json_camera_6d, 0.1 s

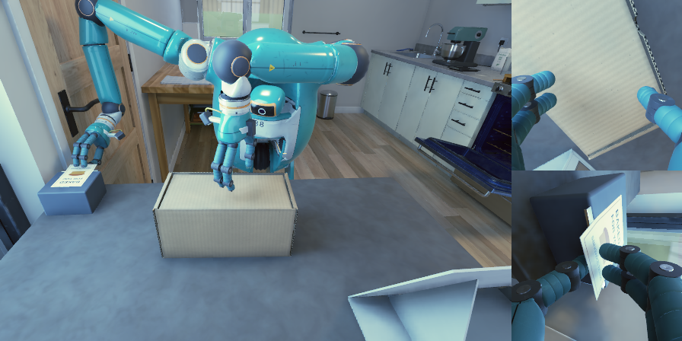R -514 -18 815, -10 83 -55, -2 -55 -83, 7, tips 0 -13 145, 12 11 147, -12 12 147. L -39 2 611, 0 81 58, 49 -51 71, 77, tips 0 47 146, 12 -46 146, -12 -47 147. Base. Camera 498, 4 -86 -50
{"right": {"position": [-0.514, -0.018, 0.815], "rotation": [0.995, 0.066, -0.073, -0.025, -0.551, -0.834], "gripper": 0.007, "thumb": [0.000, -0.013, 0.145], "index": [0.012, 0.011, 0.147], "middle": [-0.012, 0.012, 0.147]}, "left": {"position": [-0.039, 0.002, 0.611], "rotation": [-0.871, -0.284, 0.402, 0.492, -0.506, 0.708], "gripper": 0.077, "thumb": [0.000, 0.047, 0.146], "index": [0.012, -0.046, 0.146], "middle": [-0.012, -0.047, 0.147]}, "base": [0.000, 0.000, 0.000]}

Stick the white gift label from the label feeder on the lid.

{"right": {"position": [-0.514, -0.018, 0.816], "rotation": [0.995, 0.067, -0.073, -0.024, -0.550, -0.835], "gripper": 0.000, "thumb": [0.000, -0.008, 0.145], "index": [0.012, 0.005, 0.147], "middle": [-0.012, 0.007, 0.147]}, "left": {"position": [-0.027, 0.007, 0.602], "rotation": [-0.715, -0.373, 0.591, 0.698, -0.417, 0.582], "gripper": 0.076, "thumb": [0.000, 0.047, 0.146], "index": [0.012, -0.046, 0.146], "middle": [-0.012, -0.046, 0.147]}, "base": [0.000, 0.000, 0.000]}
